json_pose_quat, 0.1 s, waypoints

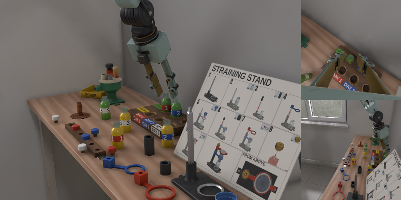R 970 529 109, 39 22 -89, 49 -87 0, 55. Base. Camera 230 -920 554, 40 87 -28, 90 -43 -5
{"arm": {"position": [0.970, 0.529, 0.109], "rotation": [0.061, -0.941, -0.245, -0.224], "gripper": 0.055}, "base": [0.000, 0.000, 0.000]}

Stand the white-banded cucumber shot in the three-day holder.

{"arm": {"position": [0.965, 0.531, 0.119], "rotation": [0.060, -0.940, -0.251, -0.225]}}
